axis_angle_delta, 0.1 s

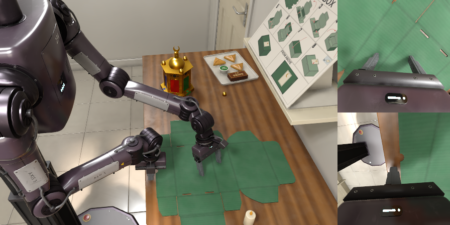R 332 -5 875, -7 0 -100, 100 -1 -7, 0. L 568 18 877, 16 -22 -96, -82 -57 0, 85. Base. Camera 382 -661 1796, 4 74 -67, 100 -8 -4

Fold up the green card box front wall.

right position: 0.3 0.0 -0.1; rotation: 0.38 0.91 -0.16 0.2
left position: -0.1 0.2 -0.8; rotation: 0.62 0.76 0.19 0.5; gripper: 8.5
base: 0.0 0.0 0.0
